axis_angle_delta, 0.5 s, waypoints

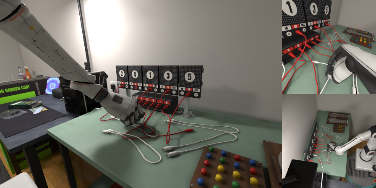R 581 20 790, 44 13 -89, 28 -96 0, 0, tips 25 64 153, 26 83 156, 9 64 89, -14 61 79, -31 59 73. Base. Camera 125 -385 1097, 77 58 -28, 59 -81 -6

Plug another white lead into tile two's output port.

position: -4.4 -1.4 -0.6; rotation: -0.02 0.00 1.00 14.2; thumb: 0.2 0.8 -0.5; index: 0.1 -0.9 -0.4; middle: 0.0 -0.1 0.0; ring: 0.0 0.0 0.0; little: 0.1 0.0 0.0
base: 0.0 0.0 0.0
